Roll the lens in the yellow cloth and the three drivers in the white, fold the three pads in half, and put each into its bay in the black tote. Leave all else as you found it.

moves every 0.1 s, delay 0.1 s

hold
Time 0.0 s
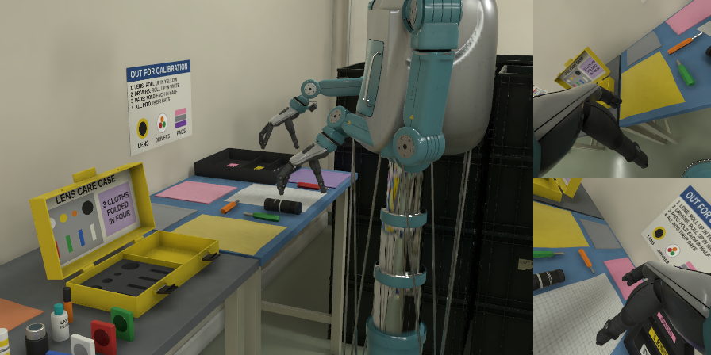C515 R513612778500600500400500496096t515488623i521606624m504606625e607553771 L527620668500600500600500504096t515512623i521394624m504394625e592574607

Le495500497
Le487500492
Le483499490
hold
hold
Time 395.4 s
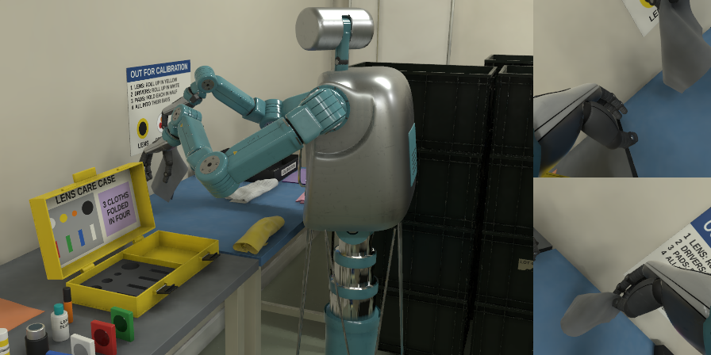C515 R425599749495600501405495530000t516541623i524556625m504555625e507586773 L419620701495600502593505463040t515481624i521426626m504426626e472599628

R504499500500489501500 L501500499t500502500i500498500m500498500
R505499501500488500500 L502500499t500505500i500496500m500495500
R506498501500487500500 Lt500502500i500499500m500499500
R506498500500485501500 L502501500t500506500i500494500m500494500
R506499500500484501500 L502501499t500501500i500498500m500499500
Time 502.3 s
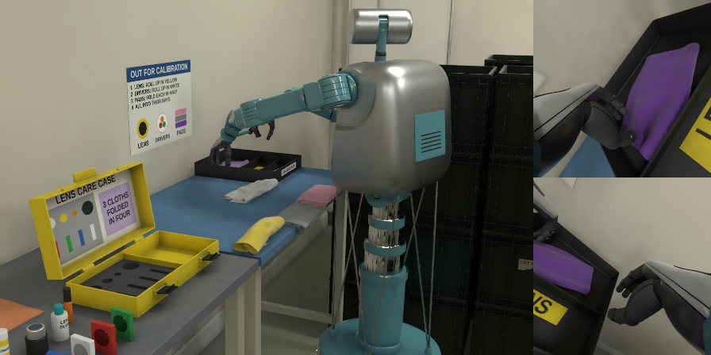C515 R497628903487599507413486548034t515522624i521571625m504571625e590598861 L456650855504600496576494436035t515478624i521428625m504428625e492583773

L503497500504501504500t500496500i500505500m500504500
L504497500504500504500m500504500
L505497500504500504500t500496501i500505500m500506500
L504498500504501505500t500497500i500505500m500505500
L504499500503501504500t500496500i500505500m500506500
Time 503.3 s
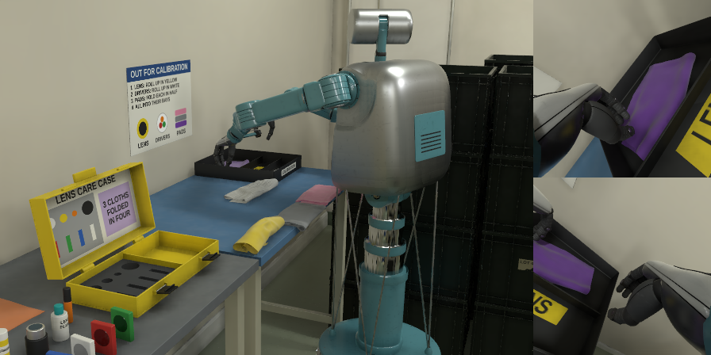C515 R497628903487599507413486548034t515522624i521571625m504571625e590598861 L459648856492599507575511435013t515468624i521440625m504440625e488584766

Lt500499500i500499500m500499500
L501501501t500501500i500499500m500499500
L501504501t500498500i500501500m500501500
L501507501t500501500i500499500m500499500
L500508500t500497500i500502500m500501500
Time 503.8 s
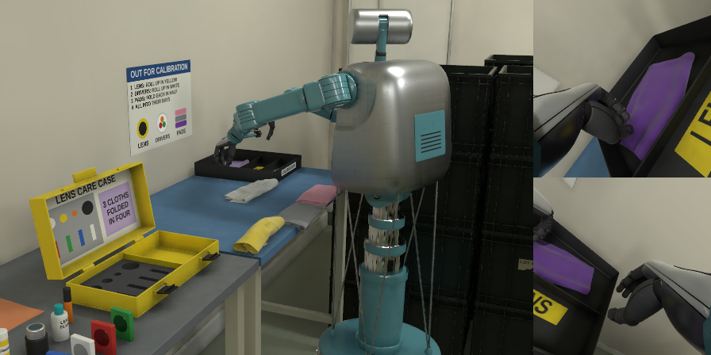C515 R497628903487599507413486548034t515522624i521571625m504571625e590598861 L459649856492599507575511435009t515465624i521442625m504441625e489584766

L500508500t500501501i500500501m500501501
L501508501t500499500i500501500m500501500
L501507501t500493498i500505498m500503499
L500506501t501487496i500509497m500505498
L500505500
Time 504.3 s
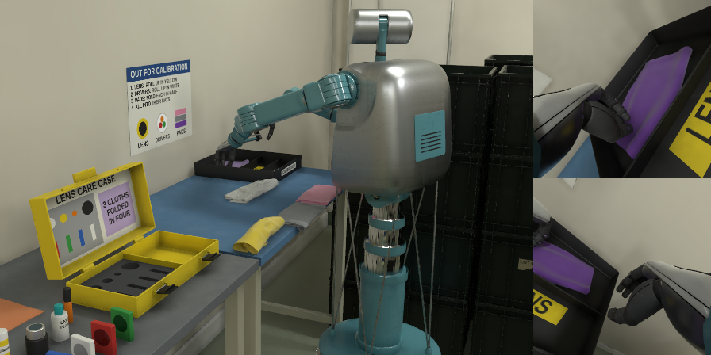C515 R497628903487599507413486548034t515522624i521571625m504571625e590598861 L459653856492599507575511435003t516462623i521445624m504442625e490586767

L500503500t501494498i500504499
L499502500t500497499i500502499
L499502501t500499500i500501500
L499502501t500500501
L498501501t500501501i500500501m500500501
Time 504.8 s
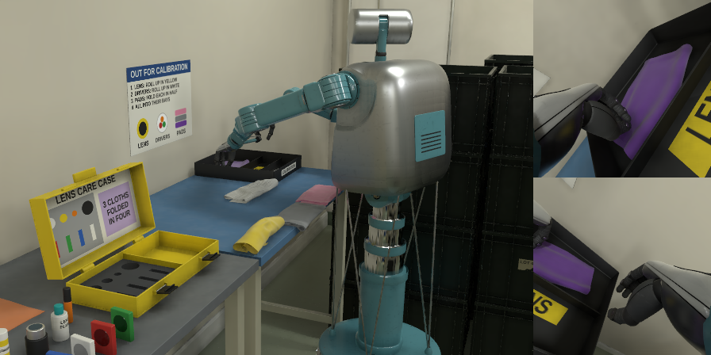C515 R497628902487599507413486548034t515522624i521571625m504571625e590598861 L459654857492599507575511435000t515458622i521447624m504445624e491587768

L497501501t500501501
L496502502t500502501
L495502502500500501500
L494502503i500499500
L493502503501500501500t500501500
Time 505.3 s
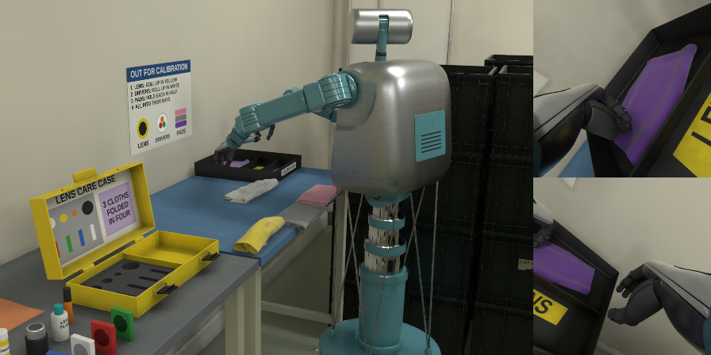C515 R497628902487599507413486548034t515522624i521571625m504571625e590598861 L457654858491599507575511435000t515460624i521447625m504446625e491587769

L493502503
L493502503501500501500
L493502504t500502501
L493502504
L494502504501500501500i500499501
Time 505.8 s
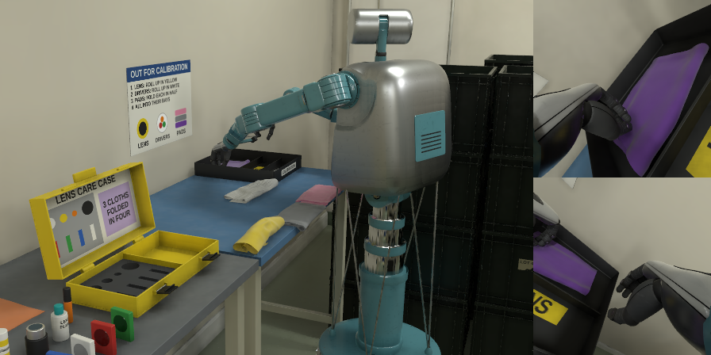C515 R497628902487599507413486548034t515522624i521571625m504571625e590598861 L454654860490599509575513435000t515461624i521447624m504446625e493587771

L494502503
L494503502500500501500
L494503502500500501500
L495502503501500501500
L496503502
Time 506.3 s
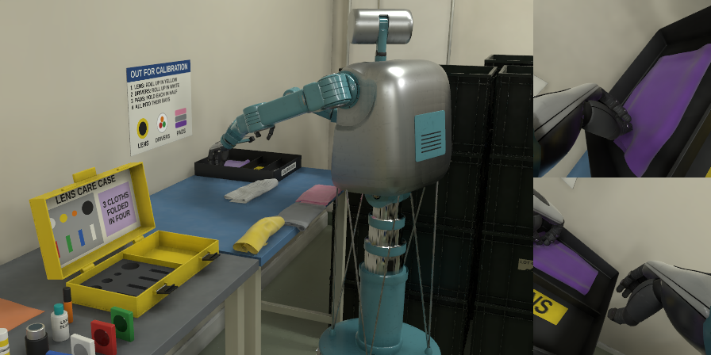C515 R497628902487599507413486548034t515522624i521571625m504571625e590598861 L451654862489599510574515435000t515461624i521447625m504446625e494587774

hold
L499501500i500499500
L499499500t500502500i500497500m500498500
L499497499t500504500i500495500m500496500
L500493499t500505500i500495500m500495500
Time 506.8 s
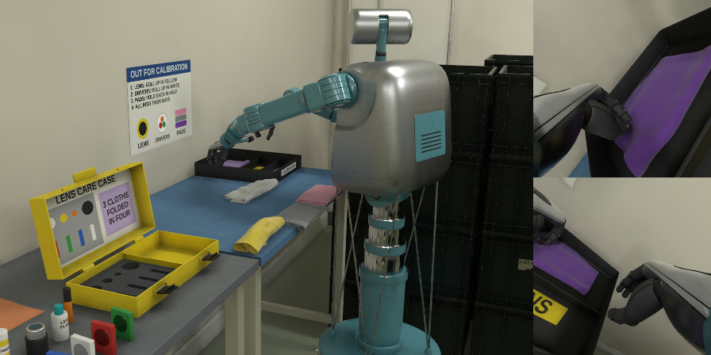C515 R497628903487599507413486548034t515522624i521571625m504571625e590598861 L450654862489599510574515435001t515462624i521445625m504445625e495587775

R500500500 L500491499t500505501i500495501m500496501
L501492500i500497500
L501494501t500501500
hold
hold
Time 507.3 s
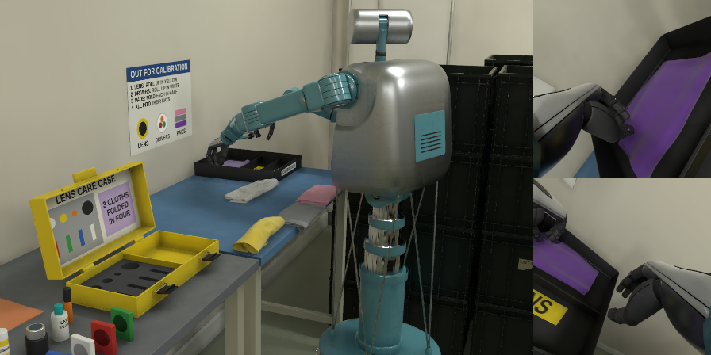C515 R497628903487599507413486548034t515522624i521571625m504571625e590598861 L451650862488599510574516435012t515467625i521440625m504440625e493586773

hold
L502500498499498499500t500503500i500498500m500497500e499496501
L504500496497497497500i500497500
L505500495496496496500t500506500i500495500m500494500
L507500495496495496500t500502500i500497500m500498500
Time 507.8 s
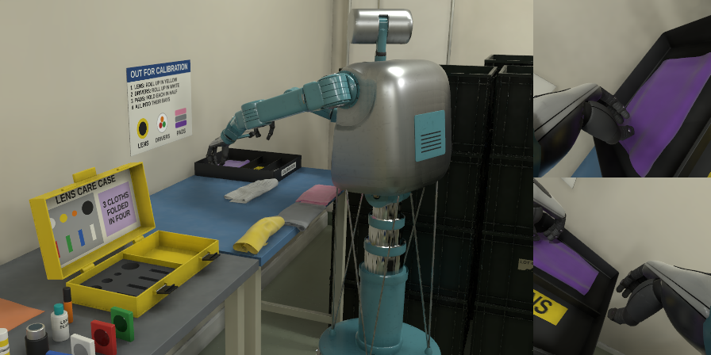C515 R497628903487599507413486548034t515522624i521571625m504571625e590598861 L452650861491599507577512437016t515469624i521438625m504438625e493584773

L508499494497495495500t500507500i500493500m500493500
L507499494497495495500t500502500i500498500m500498500
L506500493496495495500t500507500i500493500m500493500
L507500494496495495500t500502500i500498500m500498500
L506500495497496496500t500507500i500493500m500493500
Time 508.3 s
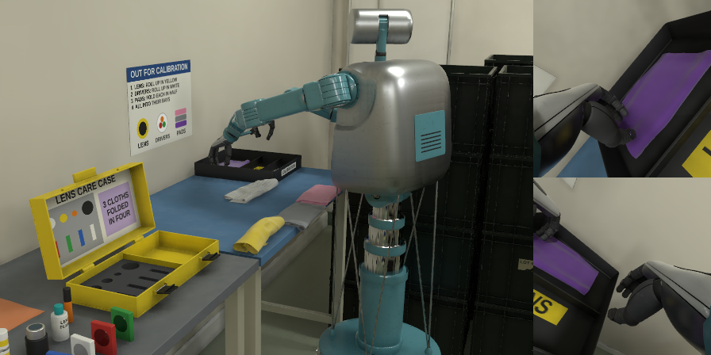C515 R497628903487599507413486548034t515522624i521571625m504571625e590598861 L456650857499600500583501444030t515476624i521430625m504430626e493583774

L505500496498497497500t500502500i500498500m500498500
L503500497499497497500t500506500i500495500m500495500
L502500497499498498500
L501502499
L501503500500500501500
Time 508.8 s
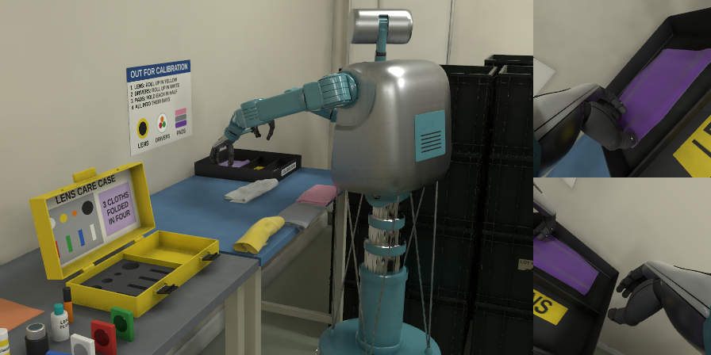C515 R497628903487599507413486548034t515522624i521571625m504571625e590598861 L458650855504600498585495448043t515482624i521424625m504424626e492583774

L501504500501500502500
L501505499502500503500
L500506499502500503500
L500506500502500503500
L501506500502500503500
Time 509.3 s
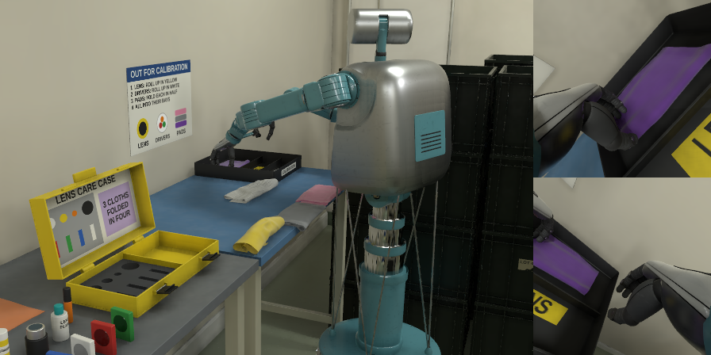C515 R497628903487599507413486548034t515522624i521571625m504571625e590598861 L458652855500600500586500448044t515483624i521424625m504424626e492585772

L501505500t500499500i500501500m500501500
L501502499501500501500
L502501499500500501500t500497500i500502500m500503500
Lt501496500m500502500
L501500500t501490499i500506500m500503499
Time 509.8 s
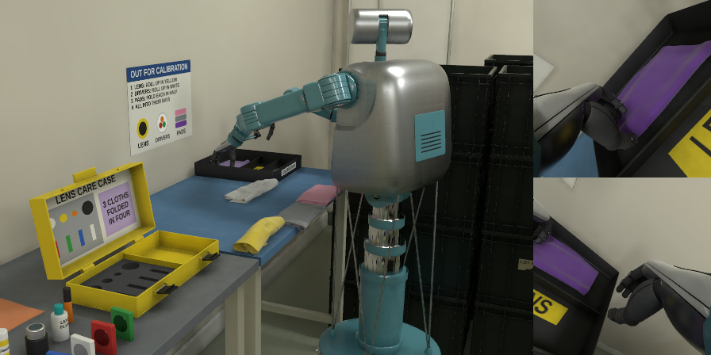C515 R497628903487599507413486548034t515522624i521571625m504571625e590598861 L459654855497600502586504448041t515481624i521425625m504425626e492586771

L502500500t501483496i500511498m500506498
L502500499t502479495i499514497m500508498
Lm500507499
L501500499501500501500t500492498m500505499
L502500499t500499500i500503500m500503500
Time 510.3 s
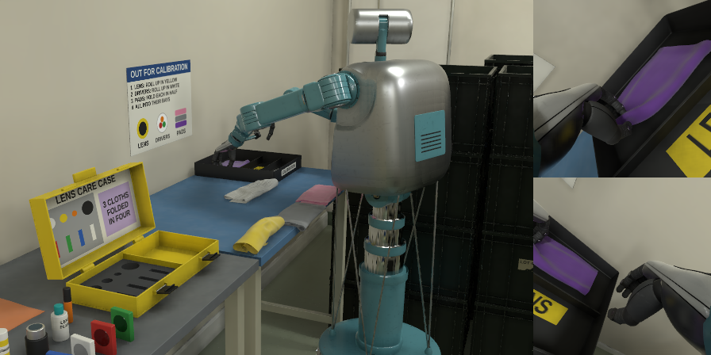C515 R497628903487599507413486548034t515522624i521571625m504571625e590598861 L459654855497600502586504448010t517461620i520438623m504434624e492586771

Lt499500501i500502501
L502500499t499501501
Lm500502501
L502501499m500503501
L502501499500500501500t500498500i500502499
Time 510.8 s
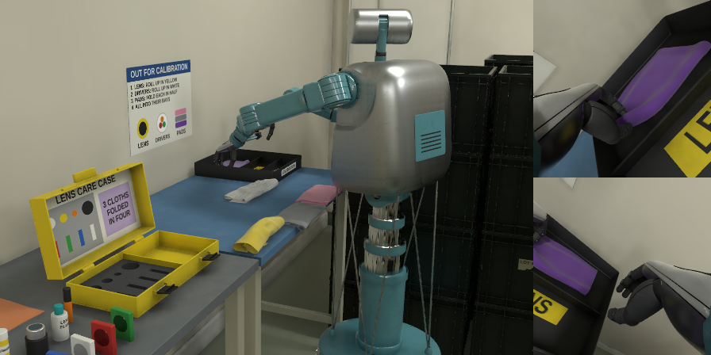C515 R497628903487599507413486548034t515522624i521571625m504571625e590598861 L460654854496600503586505449010t516463622i520438624m504436624e492586770

Li500503499m500503499
L502500500t500495499i500504499m500503499
L502500499501500500500t500493498i500506499m500504499
L502500499501500501500
hold
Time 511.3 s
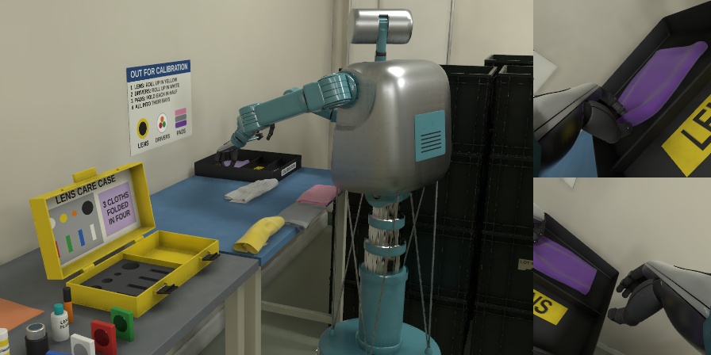C515 R497628903487599507413486548034t515522624i521571625m504571625e590598861 L461654854495600503586506449007t516462622i520440624m504439624e491587769

Lt500495499i500504499
Lt500496499i500503499
Lt500498500i500502500
Lm501501500
L499500500500500499500t499500500i500501500m501500500
L499500501499500499500t499505501i500498500m500498500
L498499501499500499500t499510501i501494500m500494500
L498498501499500498500t499507501i501496501m500496501
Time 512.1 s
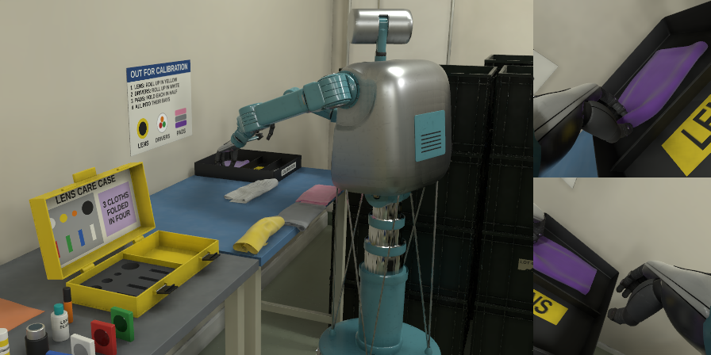C515 R497628903487599507413486548034t515522624i521571625m504571625e590598861 L461654854495600503586506449009t516464623i521440625m504439625e491587769

L498498501t500510501i500492501m500493501
L498498501t500504500i500497500m500497500
L498497501t500506500i500494500m500494500
L499496501t500501500i500499500m500499500
L499495501t500504500i500495500m500496500e498494501
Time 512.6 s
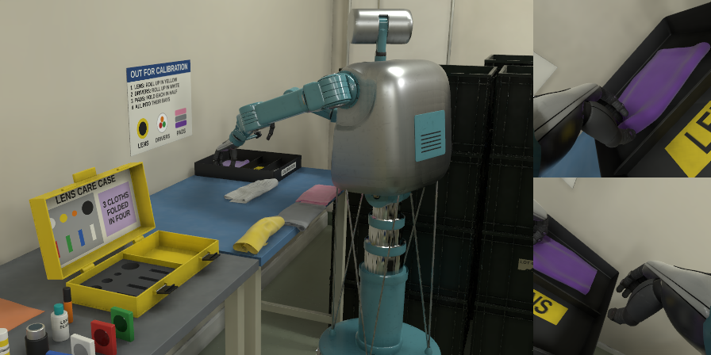C515 R497628903487599507413486548034t515522624i521571625m504571625e590598861 L460653854497600502586504448028t515475624i521432625m504432625e491586770

L499494500t500502500i500498500m500498500
L499493500t500504500i500496500m500496500
L500492500i500498500m500498500
L501490499t500504500i500496500m500496500
L503487498500501500500i500498500m500498500
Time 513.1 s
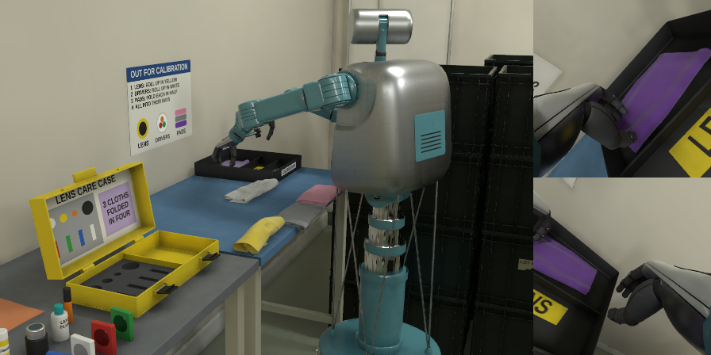C515 R497628903487599507413486548034t515522624i521571625m504571625e590598861 L460649854497600502586504448037t515479624i521427625m504427625e490583770

L505484496500502500500t500505500i500496500m500496500
L508481495500502501500t500502500i500498500m500498500
L510478494501502501500t501505500i500495500m500495500
L512476493501503501500t501502500i500498500m500498500
L512476492500504501500t500505500i500496500m500496500
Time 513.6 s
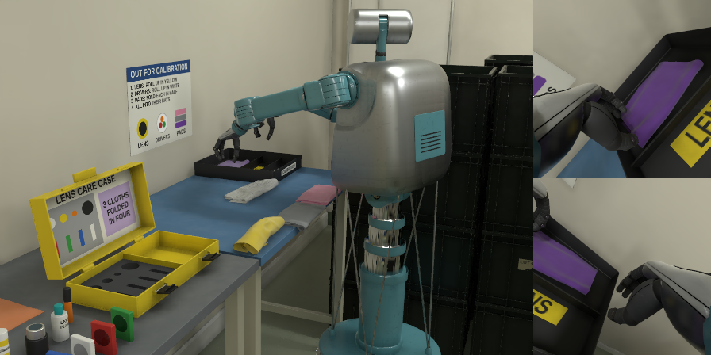C515 R497628903487599507413486548034t515522624i521571625m504571625e590598861 L463640852495600503584506446047t515484624i521422625m504422625e487580765

L512477493500503501500t500502500i500498500m500498500e493487489
L511478494501503501500t500504500i500496500m500496500
L510481494501503501500t500502500i500498500m500498500
L508484494t500503500i500497500m500497500
L507488496500502500500
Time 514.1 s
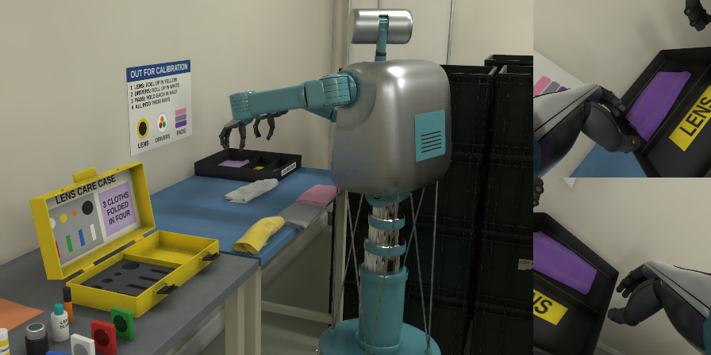C515 R497628903487599507413486548034t515522624i521571625m504571625e590598861 L469628848493600505580509441056t515489624i521418625m504417625e483574758

L503493498
hold
hold
hold
B500500505
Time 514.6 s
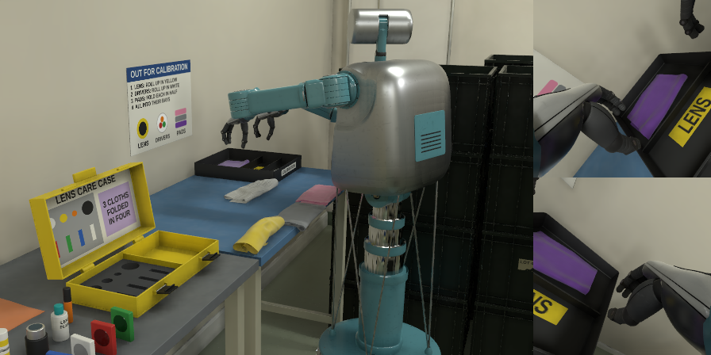C515 R497628903487599507413486548034t515522624i521571625m504571625e590598861 L471624847493600505579509440060t515491624i521416625m504416625e482573757

B500501518
B499503536
B499504550
B499504556
B498503554
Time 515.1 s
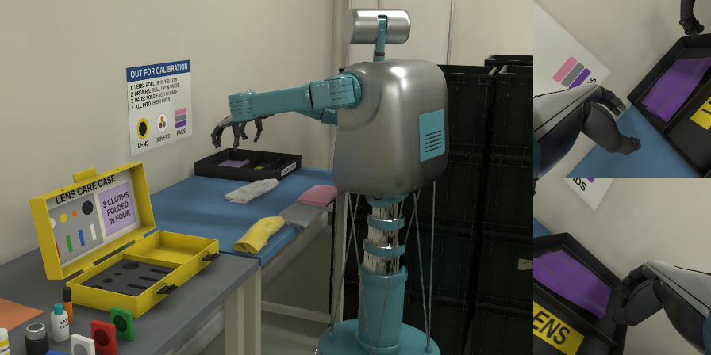C515 R481628887487599505408486536034t515522624i521571625m504571625e580598858 L461624829492600504586509450060t515491624i521416625m504416625e483573744

B498503545
B499502529
B500501511
hold
hold
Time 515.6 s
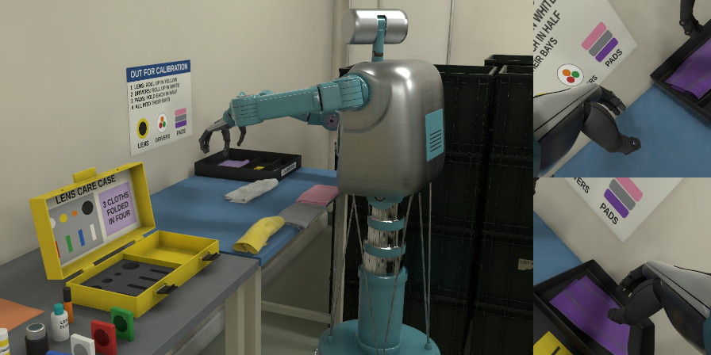C515 R467628870486599504404486525034t515522624i521571625m504571625e567598852 L455624810492600504591509460060t515491624i521416625m504416625e487573725

hold
hold
hold
hold
R502504506500501499500e501498505
R504508512499503498500e503496510
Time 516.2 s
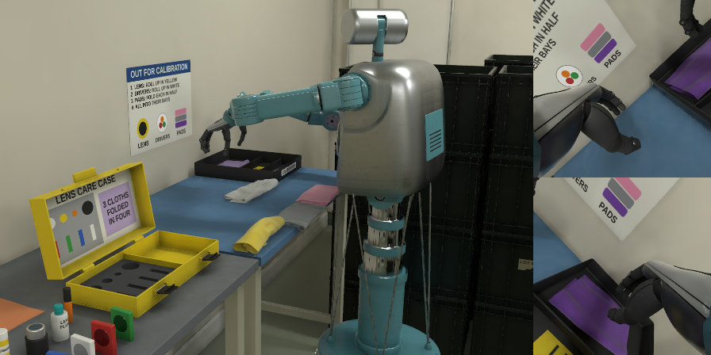C515 R467628870486599504404486526034t515522624i521571625m504571625e567598852 L455624810492600504591509460060t515491624i521416625m504416625e487573725

R506511517499504498500e503497510
R506513519499505497500t501501500i500499500
R507514520499505497500
R507515521499505497500
R507516522499505498500m500499500
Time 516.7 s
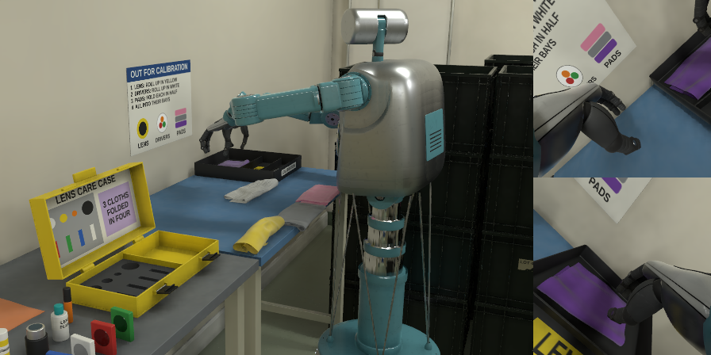C515 R471634879491600503406491533033t515523624i521571625m504571625e568596856 L455624810492600504591509460060t515491624i521416625m504416625e487573725

R507515522499506498500
R507516521499505497500
R507516519499505497500t500501500i500499500
R506514516500504498500
R505514514500503499500
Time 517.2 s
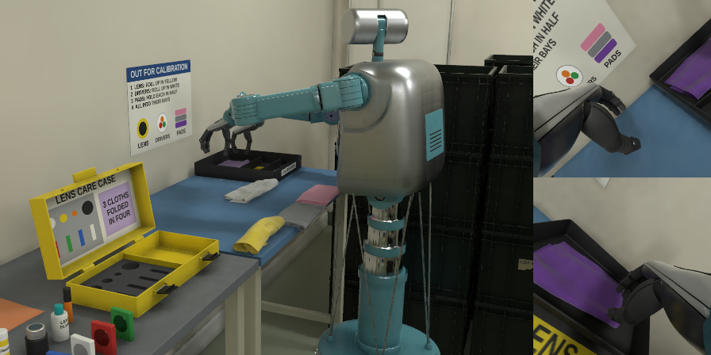C515 R475643890496600501409496542032t515523624i521570625m504570625e567593858 L455624810492600504591509460060t515491624i521416625m504416625e487573725

R503512511500503499500
R501511506
R500509502
R500508500500500501500i500501500
R501508500501500502500
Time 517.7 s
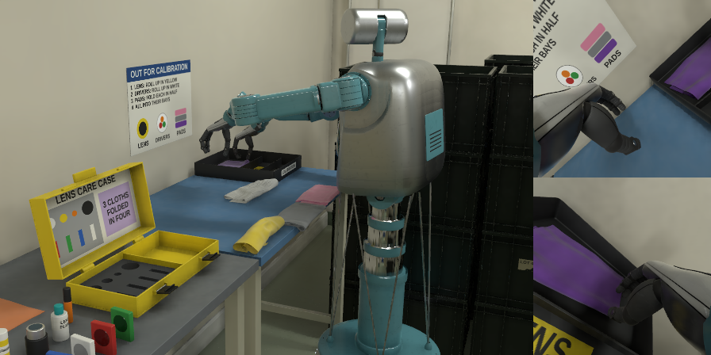C515 R476649895498600501411498545031t515524624i521569625m504570625e565589858 L455624810492600504591509460060t515491624i521416625m504416625e487573725

R501509500501500502500
R500507500501500502500
R500506499501500502500
R501505500501500502500
R500503500
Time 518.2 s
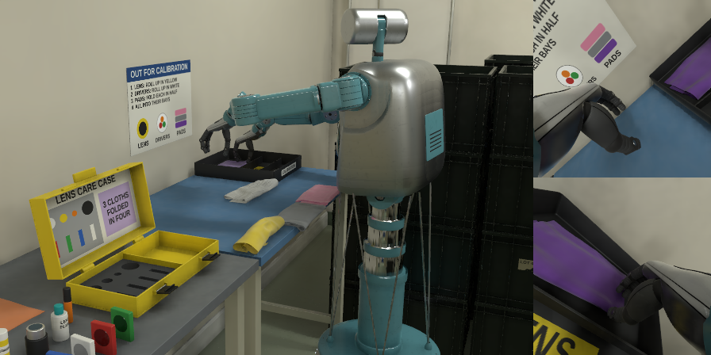C515 R476653895495600503411494545031t515524624i521570625m504570625e567592857 L455624810492600504591509460060t515491624i521416625m504416625e487573725

R500502500t500504499i500497499m500499499
R500500500501500501500t500509498i500494499m500497499
Rt501515497i499490498m500495499
R501500500t502520494i499487496m500493498
Rt502519493i499487496m500493498
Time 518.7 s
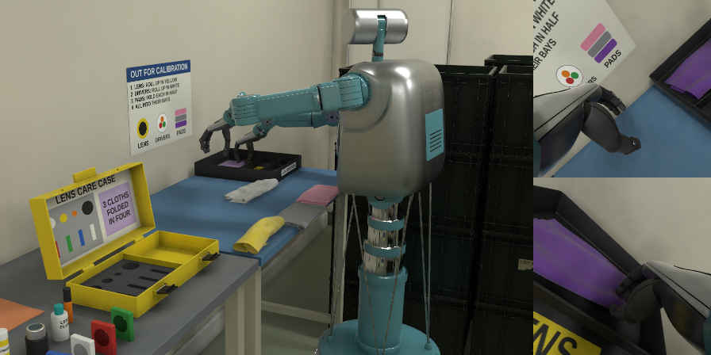C515 R476654895493600504411492545019t516532623i521565624m504567624e568595857 L455624810492600504591509460060t515491624i521416625m504416625e487573725

Rt501513496m500494499
R501500500500500501500t501509497
Rt501510497i500492498m500496500
Ri500491498
R500500500501500501500i500490497m500496499
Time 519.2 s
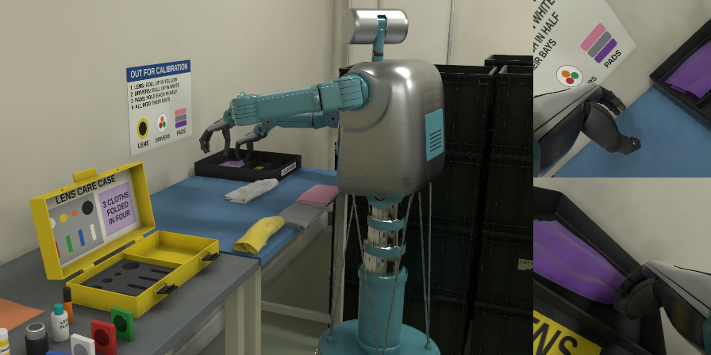C515 R477654895492600504411491545003t517542621i520559623m504560623e569596858 L455624810492600504591509460060t515491624i521416625m504416625e487573725

Ri500490497m500496499
Rt501511496i500489497m500496499
Rt501512496
R501500499500500501500t501516493i499487495m500495498
Rt501518492i499486494m501494498
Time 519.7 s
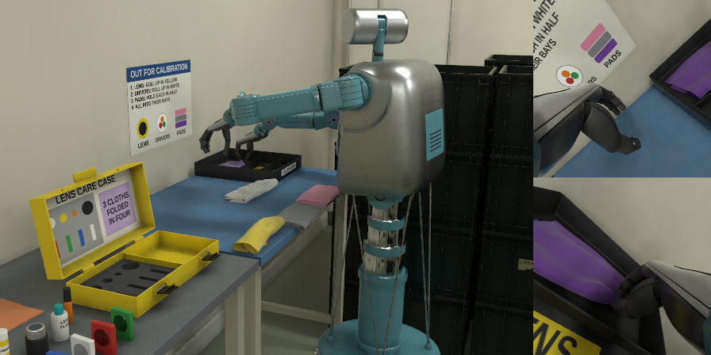C515 R477654895491599505411489545002t517542622i521558624m504558623e570597858 L455624810492600504591509460060t515491624i521416625m504416625e487573725

R501501500500500501500t501518492i499485494
R500500500501500501500t501519491i499484494m500494498
R501501500501500501500t501520491
R501501500m500494498
Ri499483493m501494497
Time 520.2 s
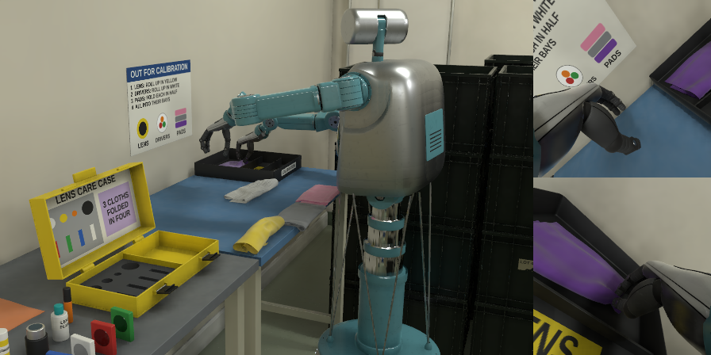C515 R477654895489599506412487545000t517542622i521558625m504556624e572600858 L455624810492600504591509460060t515491624i521416625m504416625e487573725

Rt502521490m501493497
hold
hold
R500497500i498483493
R500494499
R500491499
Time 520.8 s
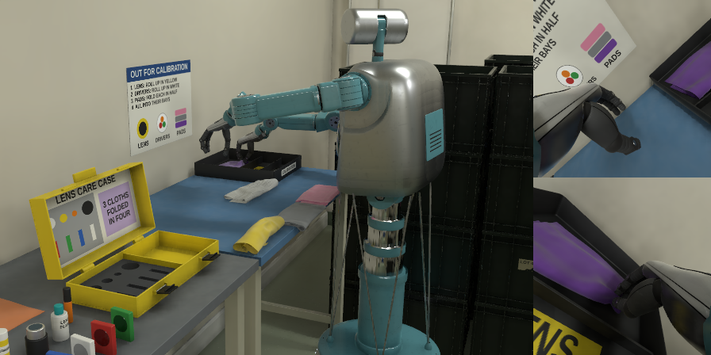C515 R477653895489599506412487545000t517542622i522557625m505555624e572600858 L455624810492600504591509460060t515491624i521416625m504416625e487573725

R500489499t501522490
R500488499
R500487499i498482492m500493497
R499487499
R499489498
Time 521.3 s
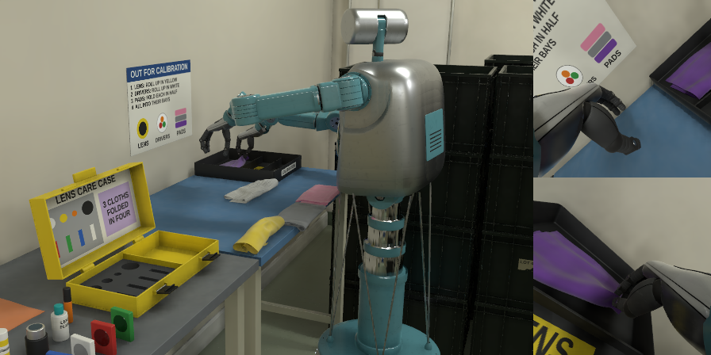C515 R477647894489599506412487545000t517542622i521557625m505555624e573601859 L455624810492600504591509460060t515491624i521416625m504416625e487573725

R500491499
R500494499
R500497500
hold
hold
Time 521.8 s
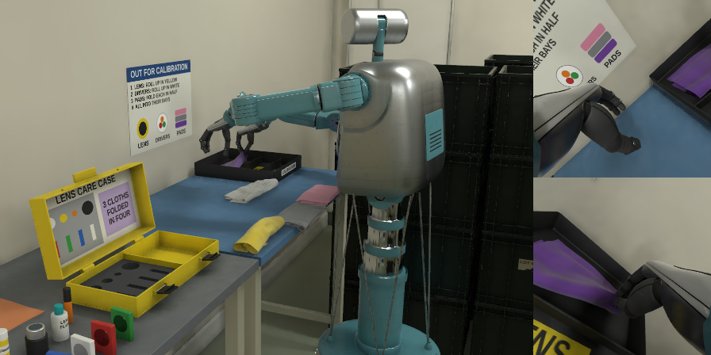C515 R477643894489599506412487545000t516542622i519557625m504555624e573601859 L455624810492600504591509460060t515491624i521416625m504416625e487573725

hold
hold
hold
hold
hold
hold
hold
hold
hold
hold
hold
hold
hold
Rt503522490
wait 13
R499495498 L501500502502500499500t500501500
R499489496500500501500 L501499504504500498500i500498500m500499500
R498484495501499502500 L502499506505500498500
R499483494 L502499507506501498500t500502500i500498500m500498500
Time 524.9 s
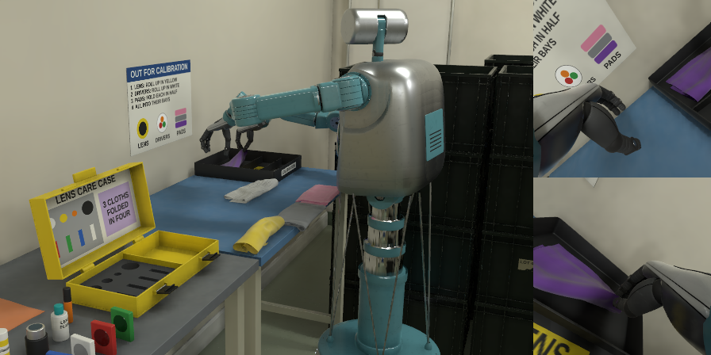C515 R477640892487599506412486545000t516542622i519558625m504555624e574601859 L455624812494600507591509461061t515491624i521415625m504415625e487573725

R499481493501499501500 L502499508507501497500
R499479493 L502499508508501496500t500503500i500498500m500497500
R499477493500499502500 L503500509509501496500
R498476492501499502500 L503499511510501496500t500502500i500498500m500498500
R498477492501499502500 L503499511510500496500t500502500i500498500m500498500
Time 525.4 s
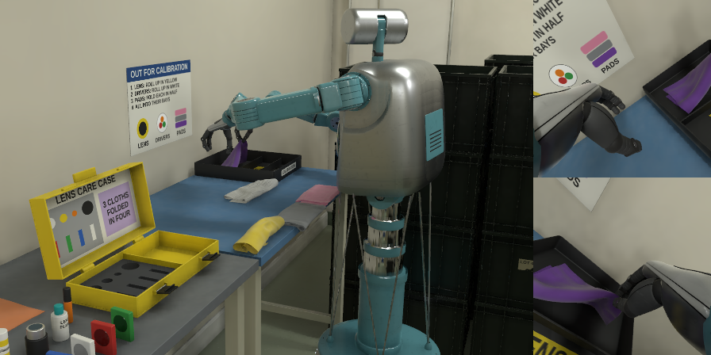C515 R476629889484598507411483543000t516542622i519558625m504555624e574601860 L457624817500598522591509460067t515494624i521412625m504412625e488576723

R498476492501499502500e500495507 L503499511510500496500t500503500i500498500m500498500
R499477493e502492512 L504499512511501496500i500498500m500498500
R500479494501500502500e502491511 L504499513511501495500t500503500i500498500m500498500
R500480494501499502500e501494507 L503498513512501495500i500497500m500498500
R500480493500499502500e500495504 L504499513512501495500t500502500m500497500
